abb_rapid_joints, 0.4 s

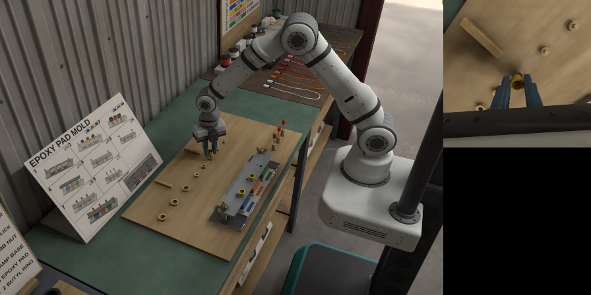R joints -10 37 102 0 41 52, 595 90 49, -1 0 -100, -67 -74 1, 20. Torso joints 512. Base. Camera 96 1122 986, 31 -71 -63, -92 -40 0
MoveAbsJ [-9.6,37.4,101.7,0.1,41.5,51.9], vmax, fine, tool0;
g_MoveTo 20.2;
Set_torso [511.8];
Set_base [0.0,0.0,0.0];

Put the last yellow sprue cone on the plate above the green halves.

MoveAbsJ [-11.3,27.2,110.1,0.1,43.1,53.6], vmax, fine, tool0;
g_MoveTo 15.3;
Set_base [0.1,0.0,0.0];
